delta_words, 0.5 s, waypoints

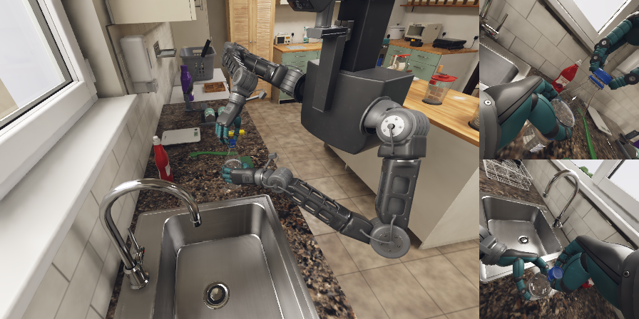R -45 428 735, 1 100 0, -66 0 -75, 24, tips 15 25 124, 21 65 126, 4 63 125, -13 59 122. L -45 546 733, -37 26 89, 92 0 38, 60, tips 15 -8 125, 21 -83 126, 4 -83 125, -13 -82 122. Base. Camera 648, -2 57 82, 100 3 0

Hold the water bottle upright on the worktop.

R right 0 tipaway 0 close 15t501519495i499488497m501496498r500500500 L right 1 tipaway 0 close 19t502471496i500517498m500511499r500505499 B500500500
